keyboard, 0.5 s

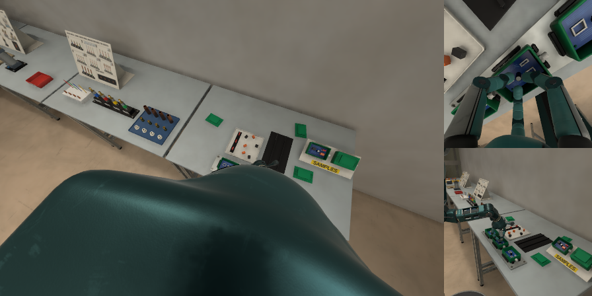R 179 801 212, 1 100 4, -8 4 -100, 18, tips 0 -17 153, 15 9 152, -16 9 152. Base. Camera 859, 0 90 43, 100 0 0

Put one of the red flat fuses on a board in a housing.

> a27 r14 w45 q11 j1 x1 middle 1 -1 1
